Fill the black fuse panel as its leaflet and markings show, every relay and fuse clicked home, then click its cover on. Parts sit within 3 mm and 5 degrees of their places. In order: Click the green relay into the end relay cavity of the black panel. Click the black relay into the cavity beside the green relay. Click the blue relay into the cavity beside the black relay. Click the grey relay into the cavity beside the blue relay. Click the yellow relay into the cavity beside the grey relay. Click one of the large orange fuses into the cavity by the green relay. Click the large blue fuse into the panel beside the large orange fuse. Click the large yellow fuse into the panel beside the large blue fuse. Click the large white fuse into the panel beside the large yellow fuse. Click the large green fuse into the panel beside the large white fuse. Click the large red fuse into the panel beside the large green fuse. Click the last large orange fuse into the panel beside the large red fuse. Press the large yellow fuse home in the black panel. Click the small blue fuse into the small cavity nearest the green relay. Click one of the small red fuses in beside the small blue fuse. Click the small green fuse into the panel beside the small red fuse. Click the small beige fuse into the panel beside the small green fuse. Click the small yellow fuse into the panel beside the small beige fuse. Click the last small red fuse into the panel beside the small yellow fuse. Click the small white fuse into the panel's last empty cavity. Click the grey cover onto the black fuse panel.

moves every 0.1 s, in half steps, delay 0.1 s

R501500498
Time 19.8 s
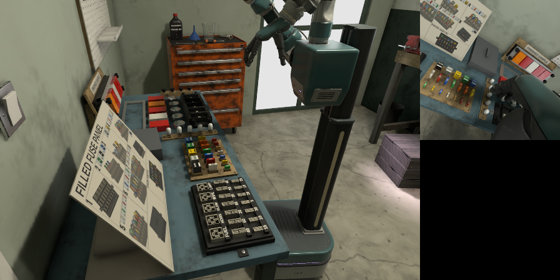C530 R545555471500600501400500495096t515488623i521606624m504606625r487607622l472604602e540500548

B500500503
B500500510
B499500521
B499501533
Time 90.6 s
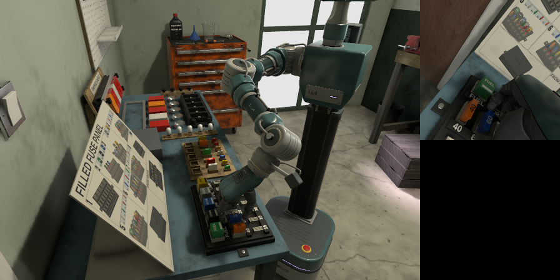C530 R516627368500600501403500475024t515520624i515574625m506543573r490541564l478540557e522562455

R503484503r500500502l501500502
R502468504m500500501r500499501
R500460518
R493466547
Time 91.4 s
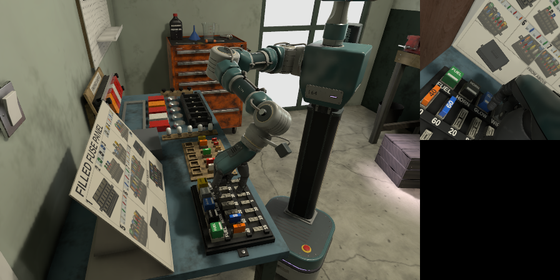C530 R512618386499600500403499475023t515521624i515574625m506543574r490540566l479539559e510555467

R480500605501502498500e450492584
R480498605e455488591
R479498606
R477500605
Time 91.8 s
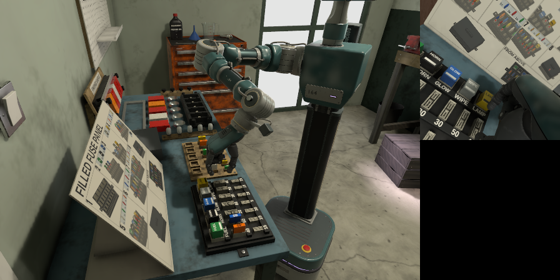C530 R507618408500600499403499475023t515521624i515574625m506543574r490540566l479539559e498553486

R478500603502502501500
R478500603
R480500605e485500604
R480498605
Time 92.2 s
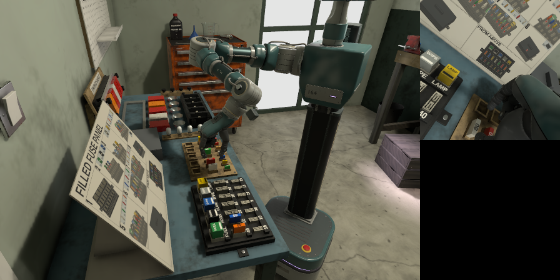C530 R502618431499600499403499476023t515521624i515574625m506543574r490540566l479539559e492554508

R480498605
R480500605
R478500603
R480500602
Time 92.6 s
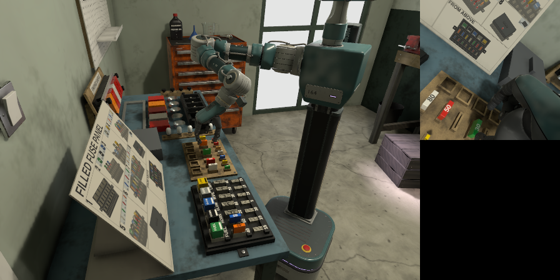C530 R497618453499600499403499476023t515521624i515574625m506543574r490540566l479539559e492556533

R482504596
R484510582
R490518560
R494526534
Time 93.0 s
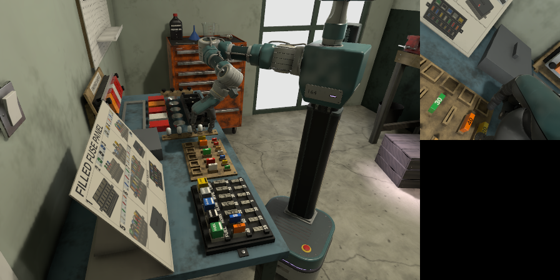C530 R492619472499600500403499476023t515521624i515574625m506543574r490540566l479539559e499562557

R497524516
R500514506
R503502500500502500500
hold
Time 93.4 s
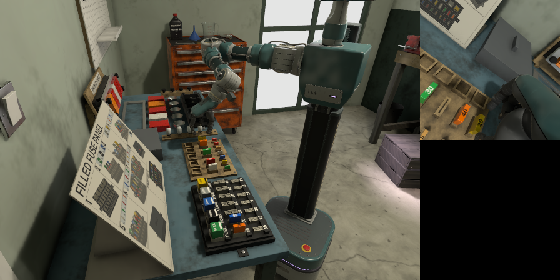C530 R491623476499600500403499477023t515521624i515574625m506543574r490540566l479539559e501564563

hold
R503510500
R504522498
R504524498
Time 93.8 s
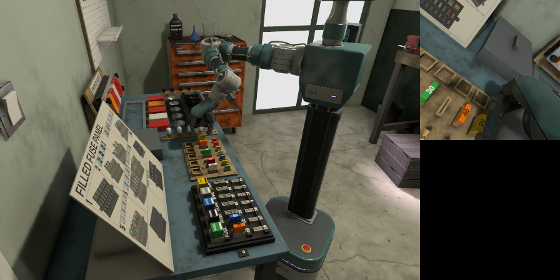C530 R491625475499600500403499477023t515521624i515574625m506543574r490540566l479540559e501564562

R503520500
hold
R502502501
hold
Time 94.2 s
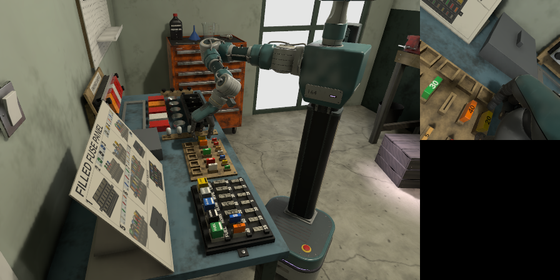C530 R492628475499600500403499477023t515521624i515574625m506543574r490540566l479539559e501564561

Rt500504500i500495500
hold
Rt500504500i500495500
Rt500504500i500495500
Ri500495500
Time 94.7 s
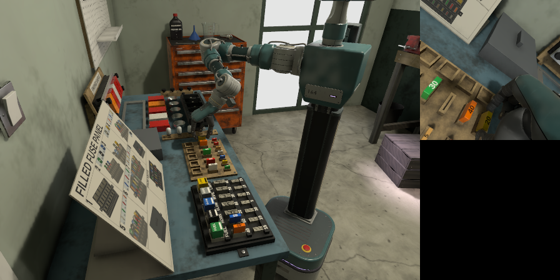C530 R491628475499600500403499477017t516524624i515570625m506543574r490540566l479539559e501564561

Rt499503500i500495500
Rt500503499i501495499
R503500500t501512497i502487496m500500498r500501498l500500498
Rt502521494i503480493m500500497r500500497
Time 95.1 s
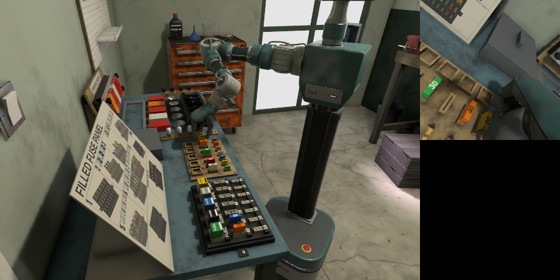C530 R491628475499600500403499477014t515526624i515567626m506543574r490540566l479540559e501564561

Rt502523493i503479493m500500497l501500497
R503488500t502523493i503479493m500500497r500500497
R503470500m500500497r500500497l501501498
R507452492m500500497l500500498
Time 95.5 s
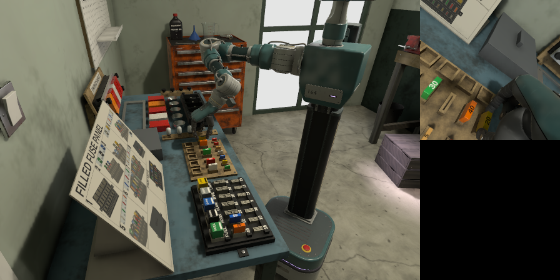C530 R491627475499600500403499477012t515527624i516565625m506543571r490540563l479540556e501564561

R510442480m500500497r500500497l500500498
R513450452e478474449
R519472424t503522493m500500497r500501497l500501498
R522490405
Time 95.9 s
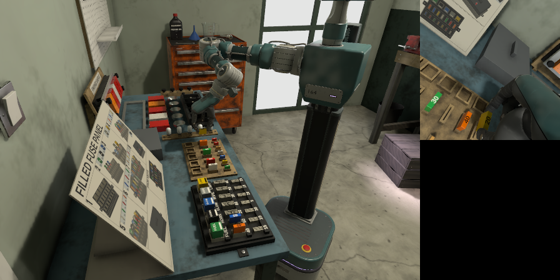C530 R493617470499600500403499477012t515527624i516565625m506543567r490540560l479540554e498561557

R526498401
R526498401m500501498r500501498l500501498
R525498402e490478387
R525498402
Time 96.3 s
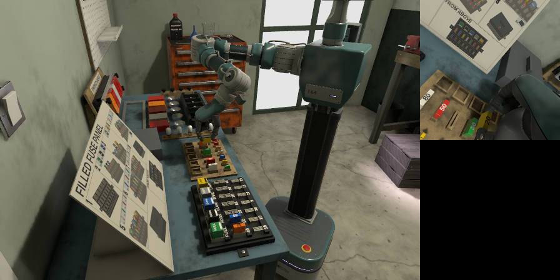C530 R497616449499600500403499477012t516527624i516565625m506543565r490541557l478541552e491555531

R525498402m500501499r500502499
R525498402
R525500402e516494403
R525498402e524494404
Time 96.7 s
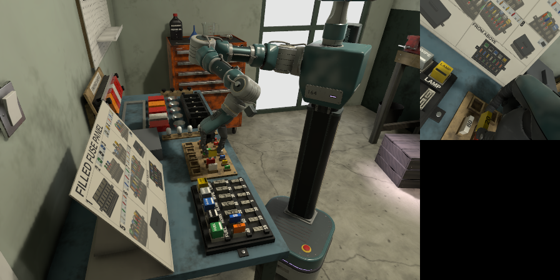C530 R502616428499600501403499477013t516527624i516565625m506545563r490543556l478542551e492553508

R525498402e528500407
R525498402e533504411
R525500402e537506415
R526500403e544508414
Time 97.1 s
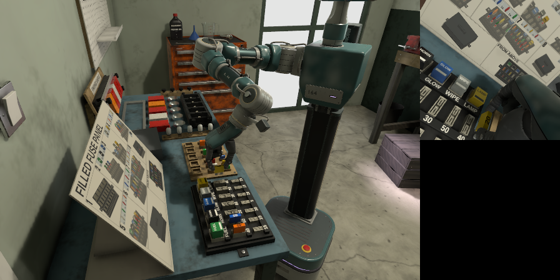C530 R507617407500600501403500477013t516527624i516565625m506545563r490543556l478542551e498552487

R526498401
R522500408
R520506422
R516512442
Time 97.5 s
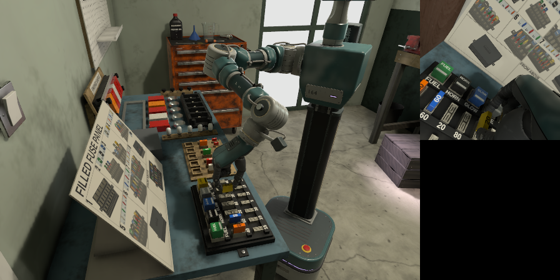C530 R512617386500600501403500477013t516527624i516565625m506545563r490543556l478542551e509554469

R510518464
R506516481
R502508494
hold
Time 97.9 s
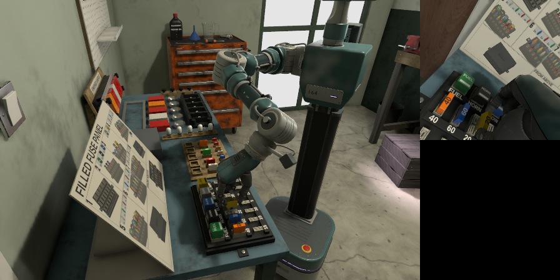C530 R514621376500600501403500477013t516527624i516565625m506545563r490543556l478542551e515557461

hold
hold
R503502500500502500500
R503506500502504501500
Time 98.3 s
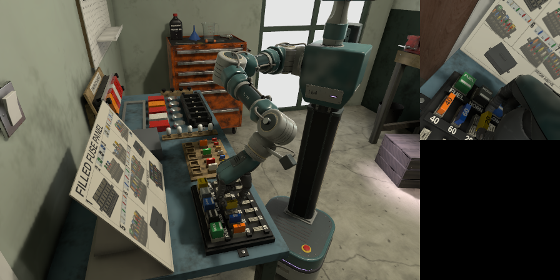C530 R514621376500600500403500477013t516527624i516565625m506545563r490543556l478542551e515558461

R503510500
R503512500
R502514501
R503516503
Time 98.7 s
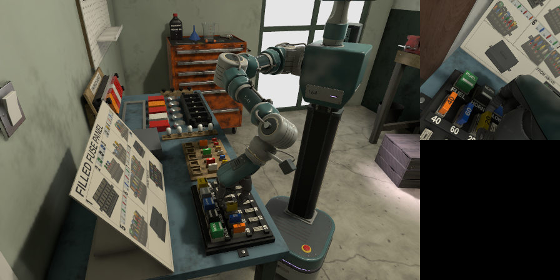C530 R514623376499600501402500479013t516527624i516565625m506545563r490543556l478542551e516559460

R503520503e504504495
R503522503e503508497
R503520503e501512498
R502522504e501510498
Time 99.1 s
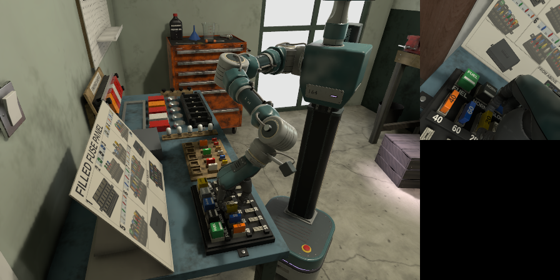C530 R514625376499600500402499479013t516528624i516566625m506545563r490543556l478542551e516559460

R502526504e501510498
R503524503e501512498
R503504500e501508498
R503494500e503502497
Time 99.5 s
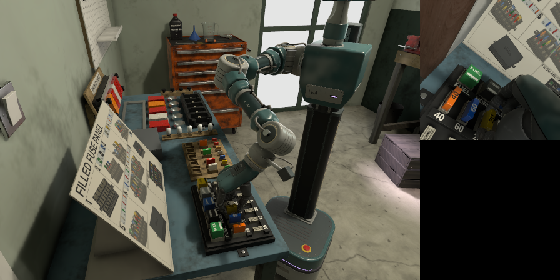C530 R514628376499600501402500479012t516528624i516564625m506545563r490543556l478542551e516560460

R503492500
hold
hold
R503496500t502511497i501489497
R503498500t500501500i500499500
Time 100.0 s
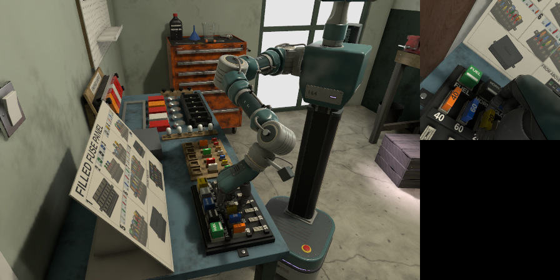C530 R514628376499600501402500479013t516527624i516565625m506545563r490543556l478542551e516560460

Rt500499500i500501500
Rt500499500
R502496501t500499500i500501500
R503492503t500498500i500502500
R503476503t500494500i500506500m500499504r500498504l500499503
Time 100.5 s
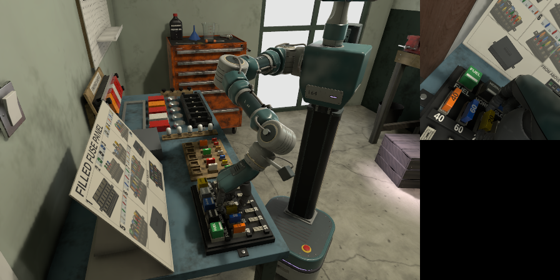C530 R514627376499600501402500479017t516525624i515568626m506545563r490543556l478542551e516560460

R502460507t500495500m500499506
R495458533t500497500m500500506r500498507l501498506
R488468562m500500506
R483484589m500500505r500499504l500500503e446480567
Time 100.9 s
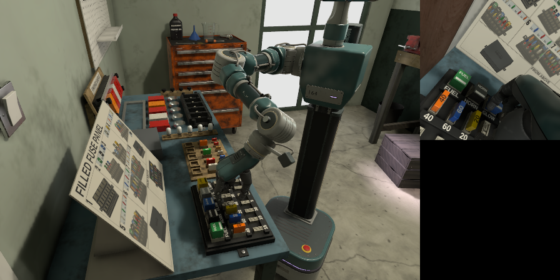C530 R513620381499600501402499479024t515520624i515573626m506544569r490541561l478540555e514557463

R480494602m500499504l500500502e442482585
R479500609501498498500m500500502r500500502l500500502e444490592
R479500609m500500502e451496592
R479500609m500500501r500500502e457496598
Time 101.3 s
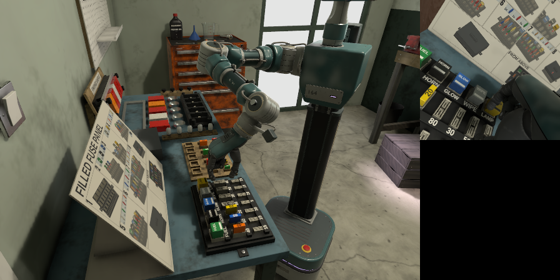C530 R508618402499600500402499478024t515520624i515574626m506544573r490540565l478539558e501553480

R479502606500498500500e464498599
R482506593
R486512576
R492524549
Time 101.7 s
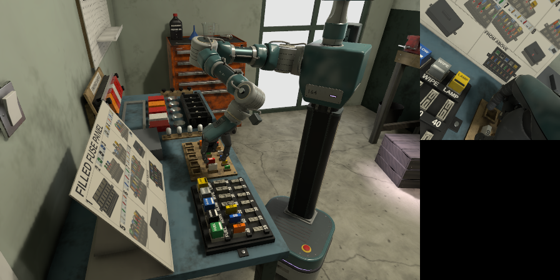C530 R503619424499600499403499477024t515520624i515574626m506543574r490540566l479540559e493552501

R496530526
R501520511
R502506504
hold
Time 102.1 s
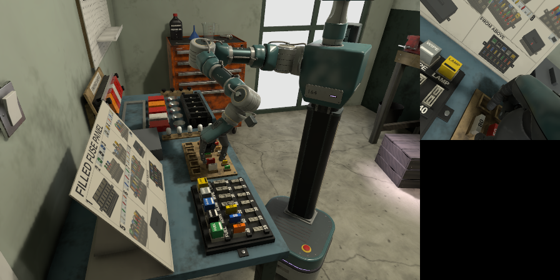C530 R502623429499600500403499477024t515520624i515574626m506543574r490540566l479540559e492555507

hold
R503510500
R503522500
R503526500
R503520500
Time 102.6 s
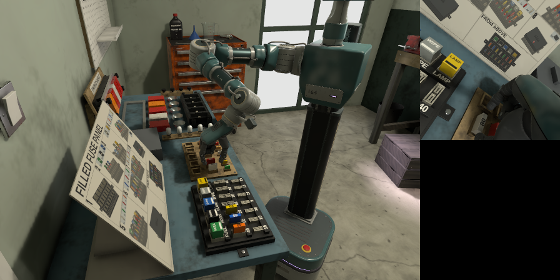C530 R502626429499600500403499477024t515520624i515574626m506543574r490540566l479540559e492557507

R503510500
hold
hold
Rt500505500i500494499
hold
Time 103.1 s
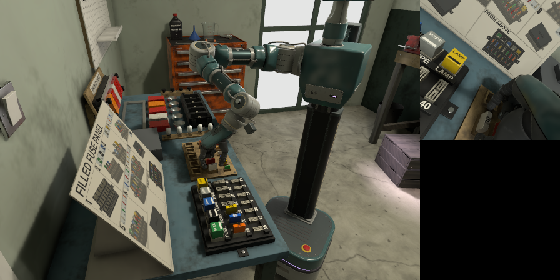C530 R502629429499600500403499477024t515520624i515574626m506543574r490540566l479540559e492558507

Ri500494500
Rt499504500i499496500
Rt499504500i499496500
Rt500501500i500497500
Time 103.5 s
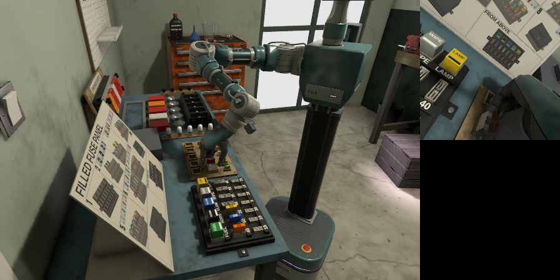C530 R502628429499600500403499477015t515525624i515568626m506543574r490540566l479540559e492558507

Rt501507498i501492498m500500499r500500499
Rt502515496i503483495m500500497r500500497l500500498
Rt502522493i503478492l501500497
Rm500500497r500500497
R502490501t502523493i504478493m500500497r500500497l501501498
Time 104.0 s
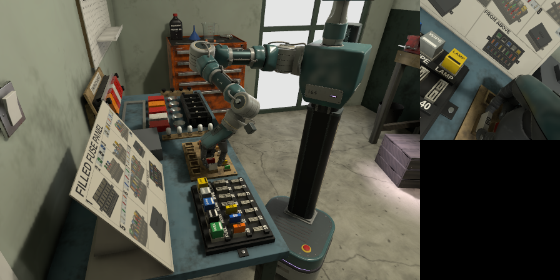C530 R502628429499600500403499477013t515527624i515565625m506544571r491540563l479540557e492558507

R503470500m500500497l500500498e500482506
R505452494m500500497r500500497l500500498e503474500
R510442480e505472488
R514450454i502478492m500500497r500500497l500501498
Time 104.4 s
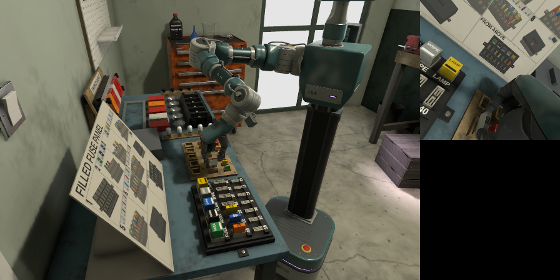C530 R502622428499600500403499477012t515527624i517565626m506544568r491540560l479540554e492555507

R519470424
R522490408m500500497r499501498l500501498
R526498403
R526500403e536502414
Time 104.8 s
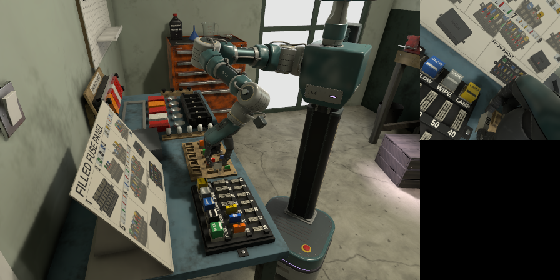C530 R506617411499600501403500477012t515527624i516565625m507544565r490540558l479541552e496552494

R526498403t503523493i503479492m500501498r500501499l500501499e541500417
R523502411
R520506422
R515512441r500502499
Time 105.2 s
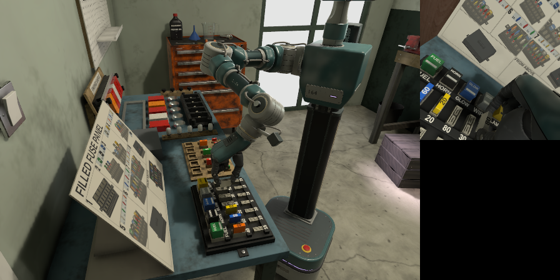C530 R511617391500600501403500477013t515527624i515565625m507545563r490541557l478542551e505553475

R510518464
R507518483
R502508494
hold
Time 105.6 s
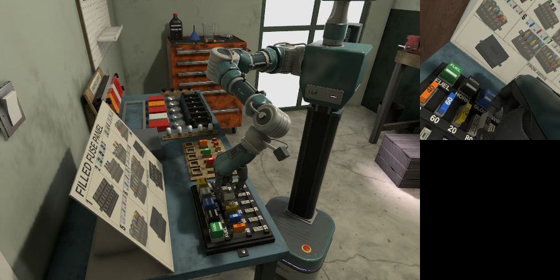C530 R513621384500600501403500477013t515527624i515565625m507545562r490543556l478542551e510556467

hold
hold
R503502500
R503506500502500501500
R502510501
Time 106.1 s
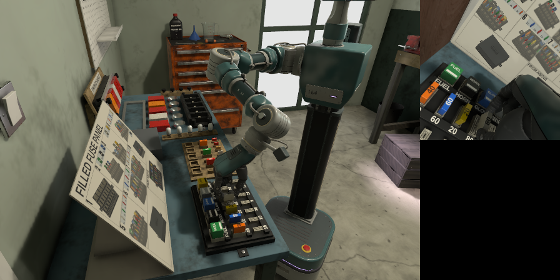C530 R512621384500600500403500477013t515527624i515565625m507545562r490543556l478542551e510556467

R502512501
R502514501
R503516500
R502520501
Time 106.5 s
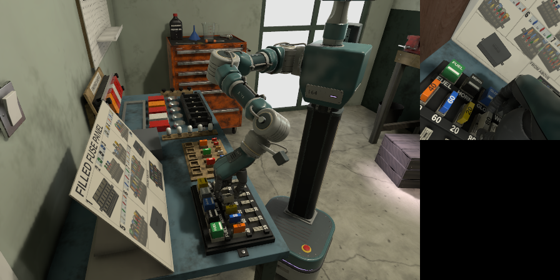C530 R512623384499600501403499477013t515527624i515565625m507545562r490543556l478542551e510558467

R503520503
R502520504
R502522504e501504498
R502526504
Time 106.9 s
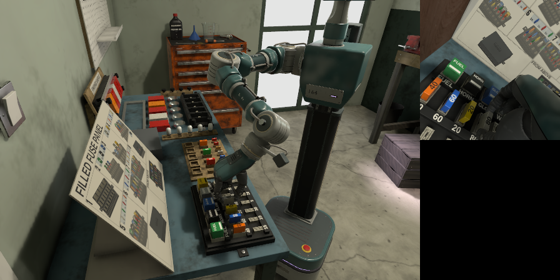C530 R512625384499600500403499477013t515527624i515565625m507545562r490543556l478542551e510559466

R504518501
R503502500
R503492500
hold
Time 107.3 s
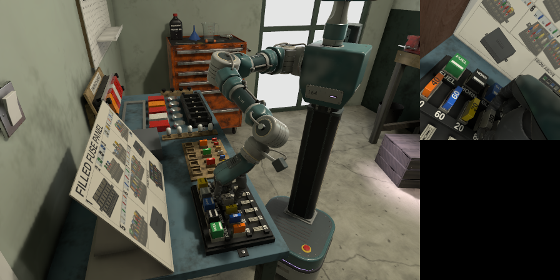C530 R512628384499600501403499477011t515528624i515564625m507545562r490543556l478542551e510559466

hold
R501496498t502516495i503485495
R501498498t501506499i501494499
Rt500501500i500500499
